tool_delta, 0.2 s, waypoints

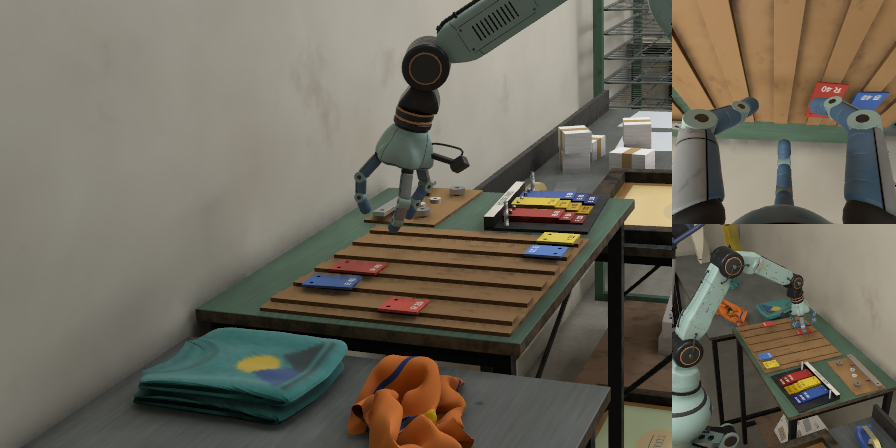R 54 475 1729, -27 96 12, -77 -14 -63, 65, tips 0 -41 146, 35 21 146, -35 20 147. Base. Camera 559, -2 27 96, 100 7 0

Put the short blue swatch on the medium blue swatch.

R507560508498498500501t500500500i499500500m500500500 B500500500
